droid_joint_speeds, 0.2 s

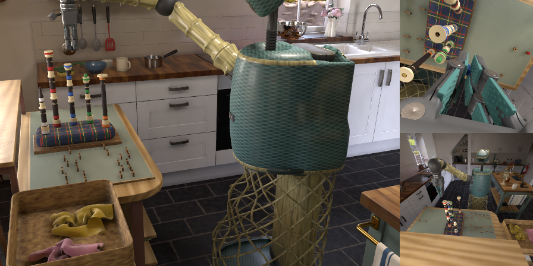R joints 136 38 54 73 124 97 20, 823 -334 414, 0 -1 -100, 11 -99 1, 8. Torso joints 586. Base. Camera 724 1599 741, -22 -91 -36, -97 23 1

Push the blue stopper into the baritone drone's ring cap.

[0.02, -0.12, 0.05, 0.15, 0.09, -0.07, 0.25, 1.00, 0.000, 0.000, 0.000, 0.00]
